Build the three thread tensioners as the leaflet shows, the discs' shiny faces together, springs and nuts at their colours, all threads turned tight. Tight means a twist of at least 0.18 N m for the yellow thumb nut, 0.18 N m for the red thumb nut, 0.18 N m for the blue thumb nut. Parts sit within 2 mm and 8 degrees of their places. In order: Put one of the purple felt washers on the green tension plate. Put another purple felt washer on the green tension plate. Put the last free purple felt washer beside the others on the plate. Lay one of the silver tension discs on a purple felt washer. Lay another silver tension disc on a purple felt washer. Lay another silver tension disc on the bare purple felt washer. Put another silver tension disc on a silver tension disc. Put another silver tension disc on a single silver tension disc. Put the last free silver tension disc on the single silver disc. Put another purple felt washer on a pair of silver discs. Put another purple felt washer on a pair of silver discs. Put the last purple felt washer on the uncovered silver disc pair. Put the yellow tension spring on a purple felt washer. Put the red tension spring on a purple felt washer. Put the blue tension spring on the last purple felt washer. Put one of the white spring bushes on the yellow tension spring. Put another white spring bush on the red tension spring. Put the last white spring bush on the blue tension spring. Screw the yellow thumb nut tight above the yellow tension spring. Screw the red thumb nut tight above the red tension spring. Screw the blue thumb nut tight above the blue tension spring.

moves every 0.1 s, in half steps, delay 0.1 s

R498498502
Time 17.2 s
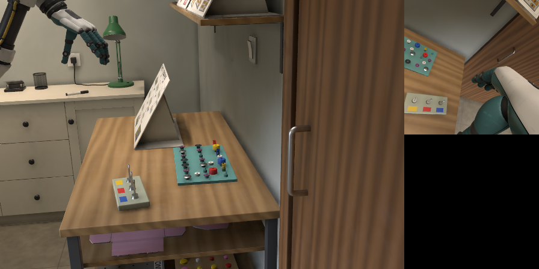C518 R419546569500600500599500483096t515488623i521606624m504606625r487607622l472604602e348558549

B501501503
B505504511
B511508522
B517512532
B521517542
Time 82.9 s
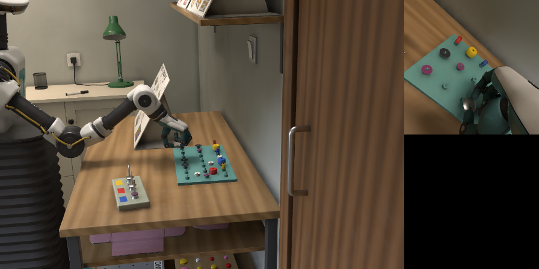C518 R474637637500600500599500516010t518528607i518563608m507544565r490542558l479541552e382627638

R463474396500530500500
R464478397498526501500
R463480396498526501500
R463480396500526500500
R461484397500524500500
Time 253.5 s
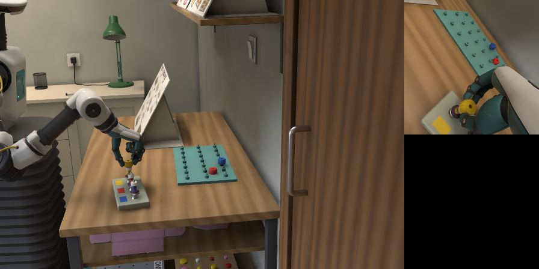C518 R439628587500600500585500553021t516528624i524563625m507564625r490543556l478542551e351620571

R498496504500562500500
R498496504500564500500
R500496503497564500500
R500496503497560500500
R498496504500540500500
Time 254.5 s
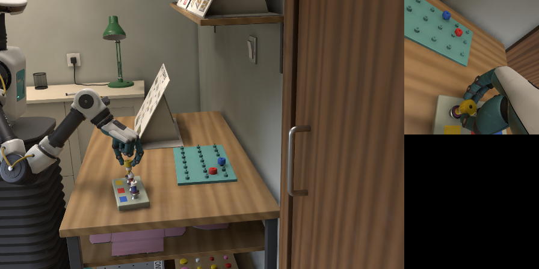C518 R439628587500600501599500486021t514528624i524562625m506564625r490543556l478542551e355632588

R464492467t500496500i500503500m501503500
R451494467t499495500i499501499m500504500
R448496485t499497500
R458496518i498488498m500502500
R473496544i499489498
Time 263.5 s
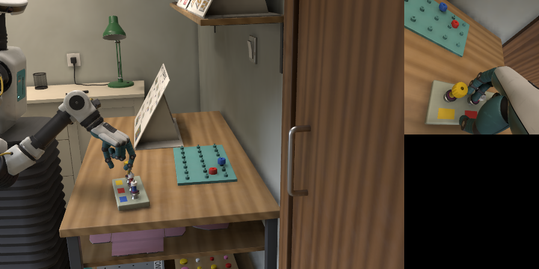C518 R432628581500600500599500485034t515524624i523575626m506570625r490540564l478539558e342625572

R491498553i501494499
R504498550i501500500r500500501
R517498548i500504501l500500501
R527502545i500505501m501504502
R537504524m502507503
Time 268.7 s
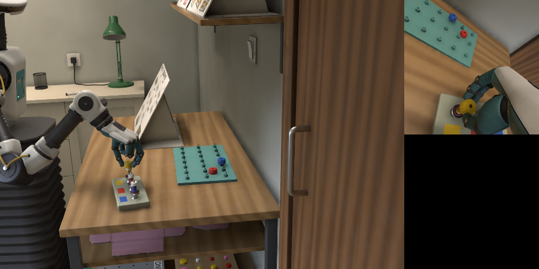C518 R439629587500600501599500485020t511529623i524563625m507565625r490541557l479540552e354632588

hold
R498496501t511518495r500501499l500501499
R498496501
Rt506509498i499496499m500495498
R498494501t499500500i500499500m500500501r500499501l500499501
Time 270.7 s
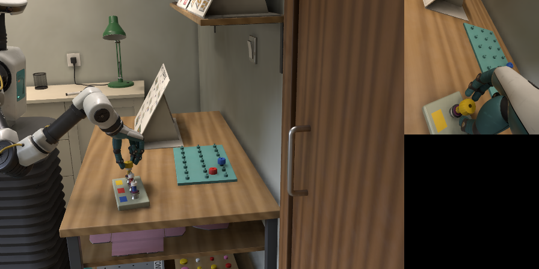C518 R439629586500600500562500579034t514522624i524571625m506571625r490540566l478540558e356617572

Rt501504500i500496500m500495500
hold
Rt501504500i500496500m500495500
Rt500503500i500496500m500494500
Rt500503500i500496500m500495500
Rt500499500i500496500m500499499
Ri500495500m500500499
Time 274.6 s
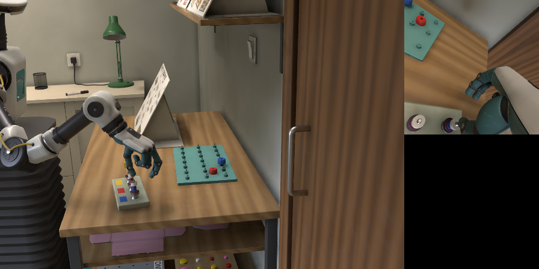C518 R455626554499600501600501492038t515520624i524573625m506574625r490540566l478540559e363615576

R534532427499488498500l501500501
R526528449498490497500
R513518472498494497500
hold
hold
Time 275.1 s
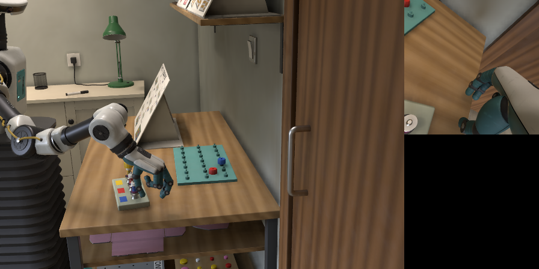C518 R462633539500600501600500500038t515520624i524573625m506574625r490540566l479539560e372606577

hold
hold
hold
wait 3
B500499503
B499497514
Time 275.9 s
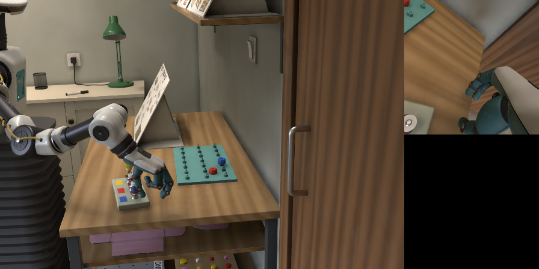C518 R462633539500600500600500500038t515520624i524573625m506574625r490540566l479539560e372606577

R497496502 B499493530
B498490546
B498487558
B498486567
B498485571
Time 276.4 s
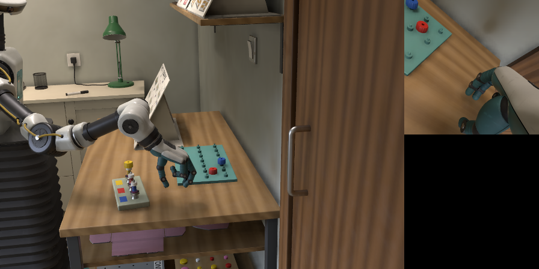C518 R480633559500600500599500515038t515520624i524573625m506574625r490540566l479539560e383606582

B498485571
B498485567
B498487558
B498490547
B499493532
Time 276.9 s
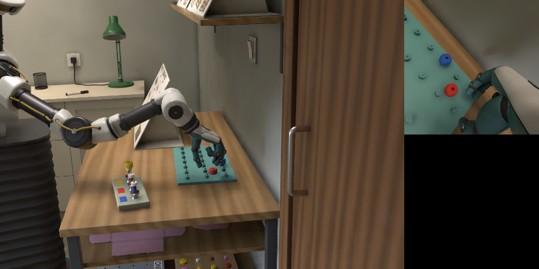C518 R502634596500600500592500538038t515520624i524573625m506574625r490540566l479539560e403606595

B500497515
hold
hold
hold
hold
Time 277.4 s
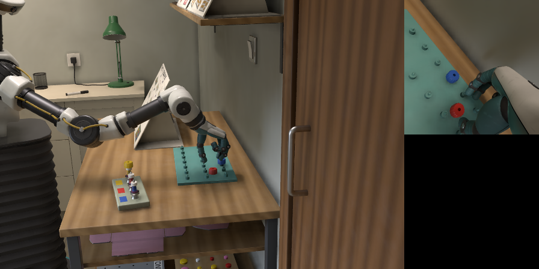C518 R505633603500600500591500542038t515520624i524573625m506574625r490540566l479539560e407606599

hold
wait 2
R497496503
R497502503
R497504505500498500500
R497502503
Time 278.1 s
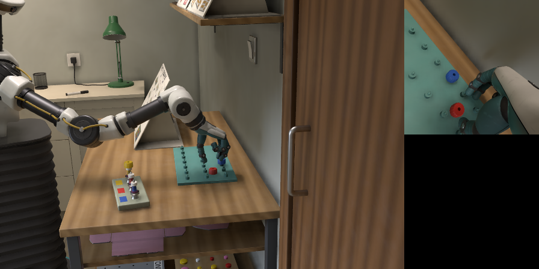C518 R505634603500600500591500542038t515520624i524573625m506574625r490540566l479539560e407606600

hold
hold
R496518501
R496540501
R496542501
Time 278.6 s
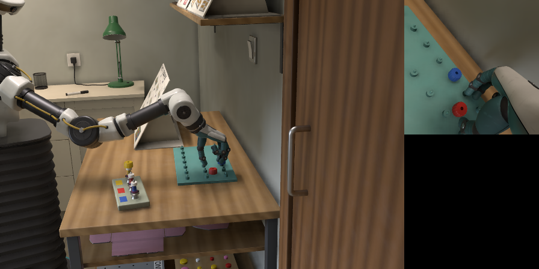C518 R505638603500600500590500543038t515520624i524573625m506574625r490540566l479539560e407607600

R496528501
R496512501
hold
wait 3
Rt500504500i500496500m500495500
hold
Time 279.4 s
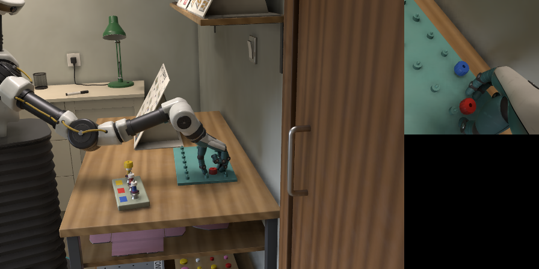C518 R505644603500600500590500543038t515520624i524573625m506574625r490540566l479539560e405609600

Ri500496500m500495500
Rt500503500i500496500m500495500
Ri500496500m500495500
Rt500503500i500496500m500495500
Rt500503500i500495500m500495500
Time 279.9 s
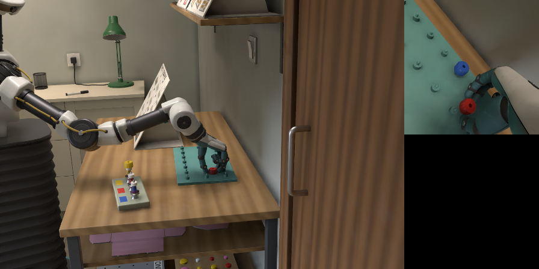C518 R505644603500600500590500543026t515525624i524567625m506566625r490540566l479539560e405609600

Ri500495500m500495500
Rt500498500i500495500m500500499
Rt500502500i499500500m500498499
Rt501508498i499499499m500497498r500501498l500500499
Rt501513498i499498499m500495499r500500497l500500497
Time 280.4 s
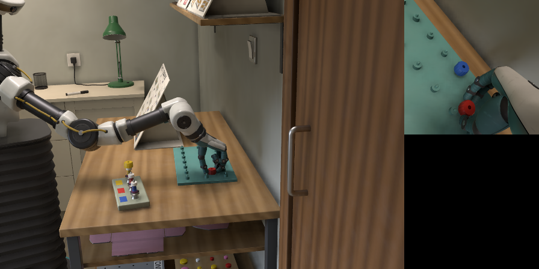C518 R505643603500600500590500543023t515524624i524562626m506563625r490540566l479539560e405609600

R496492501t501509498m500496499
R496484501r500500497
R498476500i500496499m500494498r500500497l501501498
R498466500l501501498
R493460504500496500500r500500497l501501498
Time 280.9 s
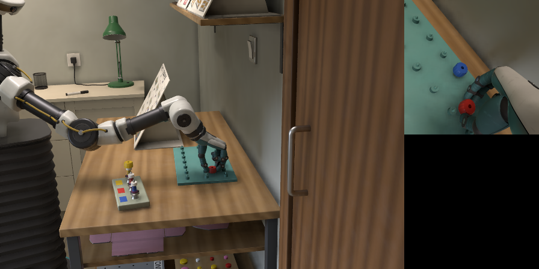C518 R505641603500600500590500543021t515527624i524564625m507563626r490540562l479540557e406609600

R485458508500490500500t500508498i499496499l500500498
R469454518500482500500t500509498r500500497l500500498
R446446533500470500500r500501497l500500498
R427446546500464500500t500510498l500500498
R414450554500462500500t501511498i499495499m499494498l500501498
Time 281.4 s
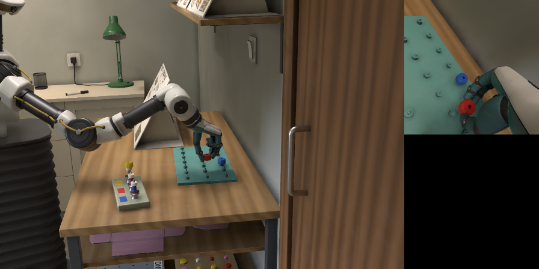C518 R499631607500600500584500554021t515527624i524563625m507562625r491540558l479540553e404608595

R409464557500462502500r499501499
R409478557500462502500m499494497r499501499
R421490548500466502500
R444500534502474501500
R470504520502484501500t500511497r500502499
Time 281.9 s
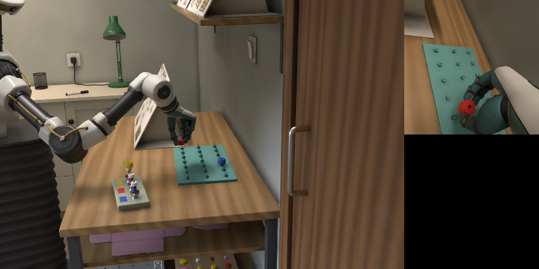C518 R477623620501600499561500579020t515527624i524563626m506562625r490542556l478541551e395611583

hold
R497498503500498502500
hold
hold
R496496501 B500501496
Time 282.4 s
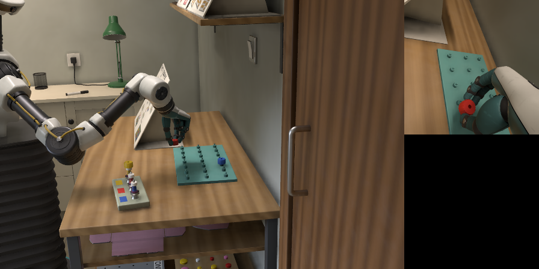C518 R474624623500600500555500583020t515527624i524563626m506562625r490543556l478541551e394611581

B501503485
B502507470
B503510454
B503513441
B504515434
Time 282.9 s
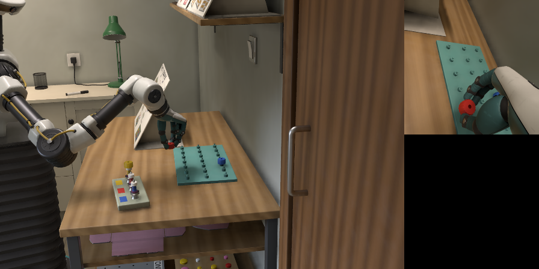C518 R469624612500600500562500578020t515527624i524563626m506562625r490543556l478541551e387611577

B504516430
B504516429
B504515434
B504512443
B503510454
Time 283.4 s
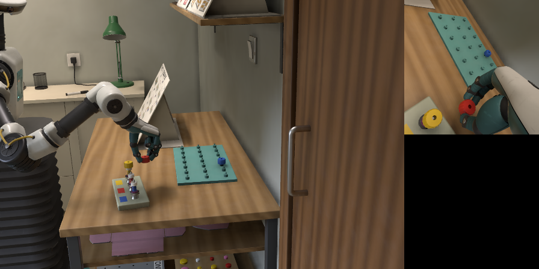C518 R451624582500600500580500561020t515527624i524563626m506562625r490543556l478541551e363611568

B502507469
B501503486
hold
hold
hold
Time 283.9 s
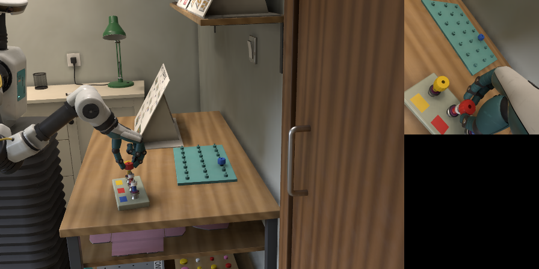C518 R442624571500600500585500553020t515527624i524563626m506562625r490543556l478541551e353611566

hold
hold
R500500503
R501504504
R501504504
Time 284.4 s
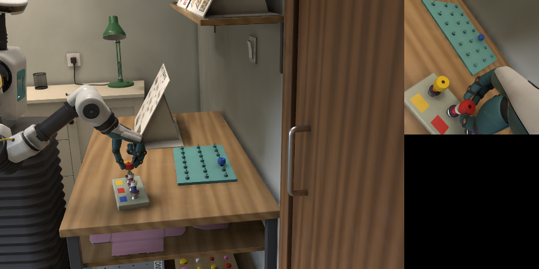C518 R443624571500600500585500553020t515527624i524563626m506562625r490543556l478541551e353611566

hold
hold
R500498503
R501500504
R500502503
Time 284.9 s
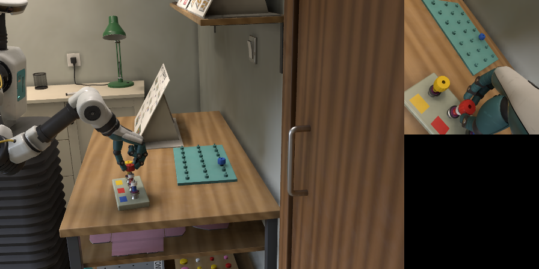C518 R443626572500600500585500553020t515527624i524563626m506562625r490543556l478541551e353612567

R500502503
R498506501
R497508502
R497504502
hold
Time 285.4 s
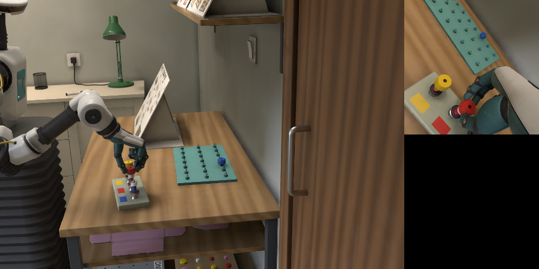C518 R443628572500600500585500553020t515527624i524563626m506562625r490543556l478541551e353613568

hold
R498498501500518500500
R498498501500538500500
R498498501500548500500
R498498501500546500500
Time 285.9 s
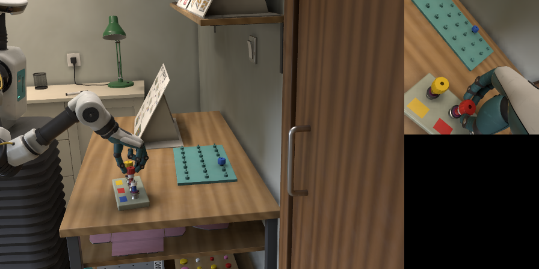C518 R443628572500600500593500537020t514527624i524563626m506562625r490543556l478541551e351614567

R498496501499530498500
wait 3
Rt500505499i500498499m500497499
Rt500499500i500499500m500499500
R497496502t500498500i500502500m500502500
R494496502500496500500t500496500i500504500m500504500
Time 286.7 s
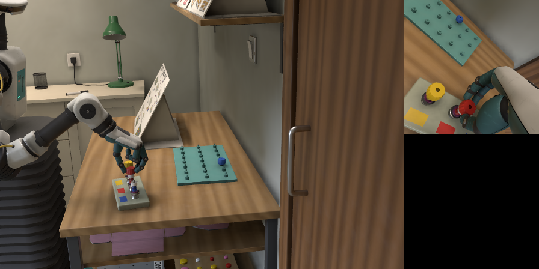C518 R444628572500600500598500520022t514526624i524563625m506563625r490543556l478541551e349617568

R494496502500478500500t500496500i500505500m500504500
R496496501500458500500t500498500m500503500
R497494502500446500500m500502500
R498494501500450500500t500501500
R498494491500468500500
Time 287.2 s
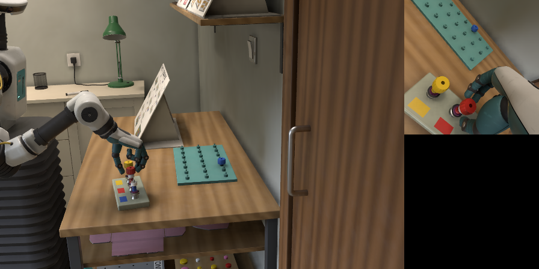C518 R443628571500600500589500545030t513522624i524568626m506568625r490543556l478541551e351614567

R497494480t501501500i500502500m500501500r500498504l500500503
R498494471l500499503
R498496466m500501500r500499503
R489498463r500500502l500500502
R474498467i498492498r500500502l500500502
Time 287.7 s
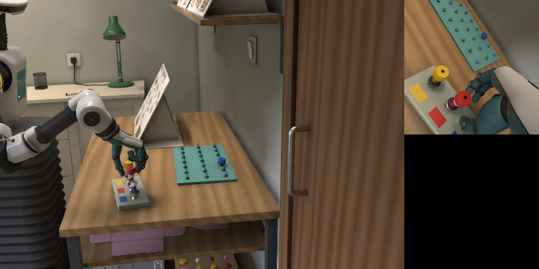C518 R443627566500600500582500557034t514523624i525576626m506569625r490541559l478541554e353610566

R459496486i498490498
R452496510i499488498r500500502
R456496532r500499501l501499501
R471496541i501499500r500499501
R483498549i501503501m501501500r500499501
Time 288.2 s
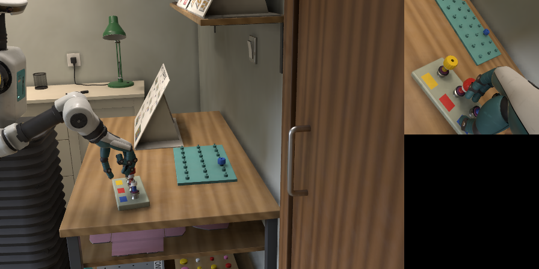C518 R435627564500600499582500557029t514523624i522566624m505568625r490541562l478540556e340603556

R494502551m501504501r500500501l500499501
R514504540i501503501m502508503r500500501
R531504524m501509503l500500501
R539502505m501510503
R536500487m500509503
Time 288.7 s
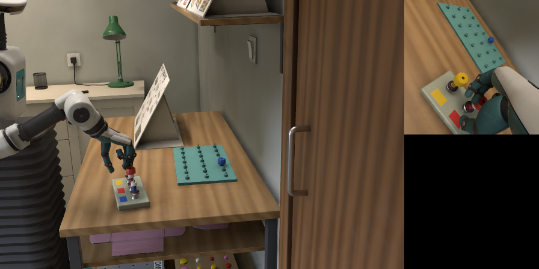C518 R435627574500600500582500557029t514524624i524569625m507565624r490540563l478539557e343608560

R531500471m499506502
R524498466
R515496468m499498499
R504494466m499496498
R489496466i498495499m500495499
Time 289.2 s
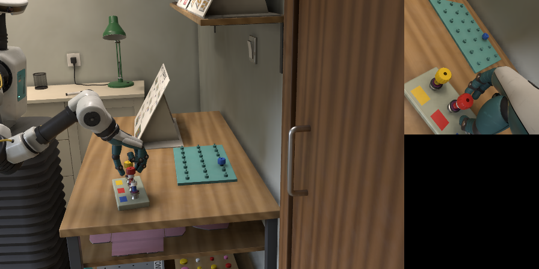C518 R443628568500600500582500557036t514524624i525574626m506575627r490541563l478539558e353611566

R474496467i498492498m500496499
R460496485i498490498
R453496511i500489498
R456496532i501493499
R469498542i501498500
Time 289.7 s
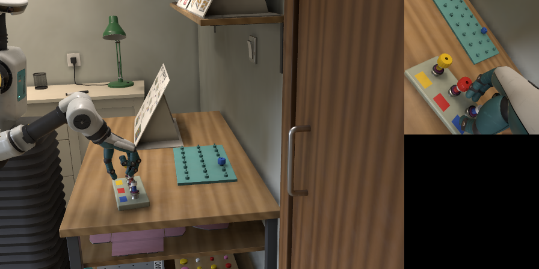C518 R437628562500600500582500557030t514523624i522567624m506570625r490541563l478539558e343605558

R481500548i501503501
R492502552i500505501
R514502540m501508503
R533502523m501509503
R539500505m500509503
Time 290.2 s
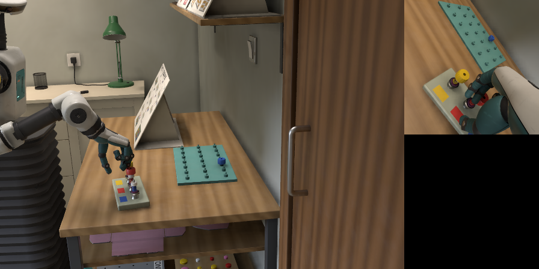C518 R433627573500600500582500557028t514524624i523569625m506565623r490541563l478539558e339604557

R536498487
R529498472m499505501
R524498466m499500500
R515496468m499498500
R506496465i500497500m500496499
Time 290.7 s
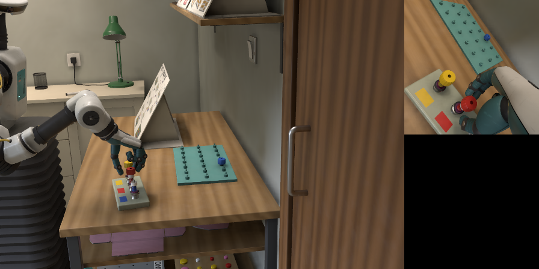C518 R442628570500600501582500557035t514524624i524573626m506575626r490541563l478539558e352611565

R490496465i499494499m500496499
R474496467i499493499
R459496486i499490499m500498500
R455496510i500490499m500499500
R466496519r500500501
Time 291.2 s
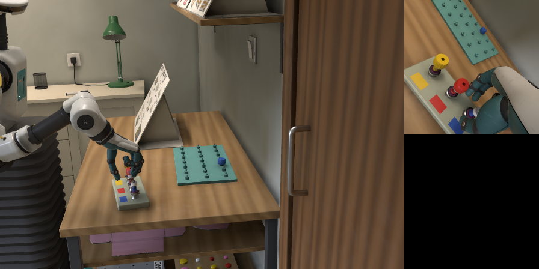C518 R439628561500600500583500556032t514523624i522571625m506570625r490541563l478539558e347607560

Ri501499500
Ri501503500r500500501l501500501
Ri500504500r500500501
R498498504m500501500
R488498517i500504501
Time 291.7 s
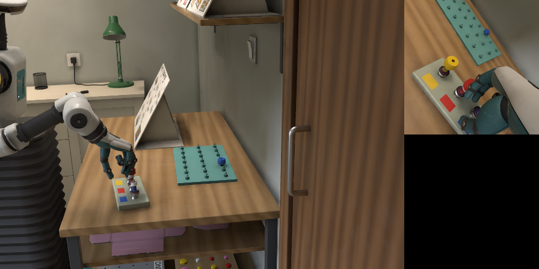C518 R435628564500600500582500557029t514524624i524566625m506569625r490541564l479539558e342604557

R482498532i500504501
R481498548i501505501m501503500
R489500554i500501500
R511502543m502510503
R531504524i500499500m502510504
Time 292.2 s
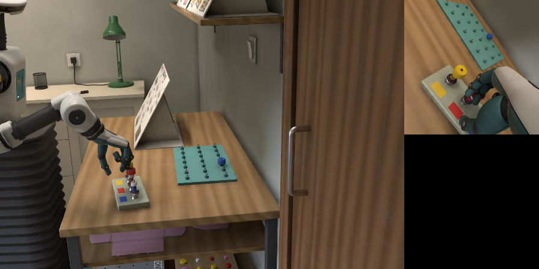C518 R433627571501600500583500557029t514524624i524571626m506564623r490541565l479539559e338602555

R539500505m501509503
R534498491m500508502
R519498488m499504501
hold
Rm499496499
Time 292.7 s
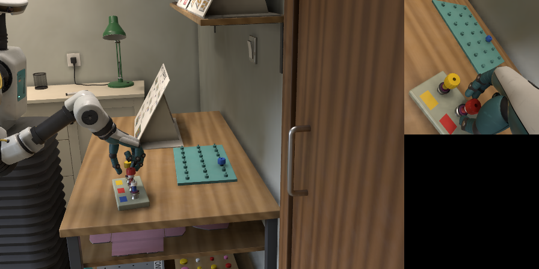C518 R440628572500600500582500557034t514524624i524570625m507575626r490541565l479539559e349611564

Rm499494499
R500494500m499493498
R507496487m499493498
R515496473m499492498
R513498467
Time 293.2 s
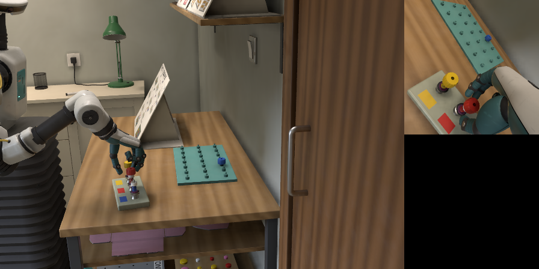C518 R441628571500600500582500557033t514523624i524570625m506573626r490541565l479539559e350612565

R506496465m500494498
R489498463i499494499m500501500
R474498464i499492499m501503501
R460498485i499489498
R451496513i500488498
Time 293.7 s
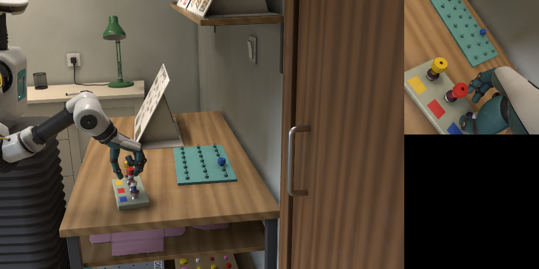C518 R442628562500600500582500557034t514523624i524577626m506568625r490541565l479539559e350608563

R457496533
R468496540i501500500
R480500549i500503501
R492502552i500504501m501505501
R515502542m501508502
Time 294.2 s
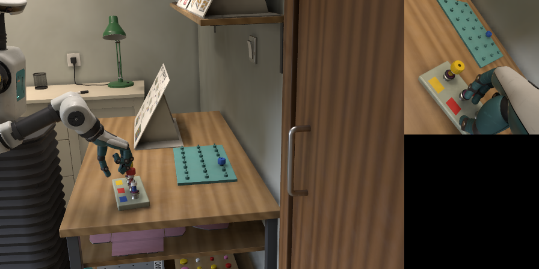C518 R432628568501600499583500556026t514524624i524566624m506564623r490541565l479539559e337601555

R533502525m501509502
R539500505m500509503
R536498487
R529500472m499504502
R523498467m499499500
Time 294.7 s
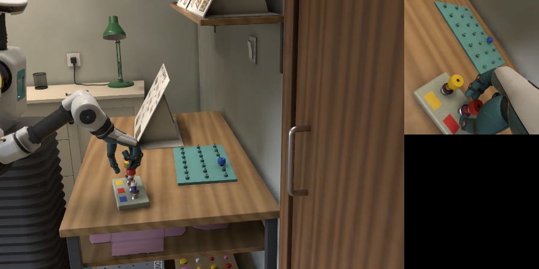C518 R439628573500600500582500557033t514524624i524569625m507575626r490541565l479539559e348611564

R513496467
R504494466m499496499
R490496465i499494499m500496499
R476496466i499492499
R459496484i499489498
